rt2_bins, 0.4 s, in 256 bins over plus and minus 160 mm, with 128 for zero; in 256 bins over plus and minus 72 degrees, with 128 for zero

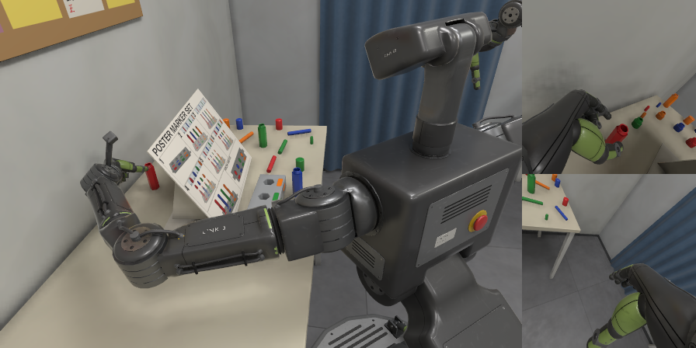R 309 -470 240, 0 0 -100, 100 0 0, 96, tips 15 -12 123, 21 106 124, 4 106 125, -13 107 122, -28 104 102. L 623 471 109, 46 -73 -50, -85 -53 0, 26, tips 15 -18 125, 15 -76 126, 6 -44 74, -10 -40 66, -21 -39 60. Base. Camera -337 499 599, 77 -34 -53, -45 -89 -8

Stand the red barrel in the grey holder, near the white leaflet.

0 128 128 128 128 128 128 0 128 128 128 128 128 128 128 128 128 128 128 128 128 128 128 134 123 123 128 128 128 185 128 128 128 128 128 128 128 128 128 128 128 128 128 128 128 128 128 128
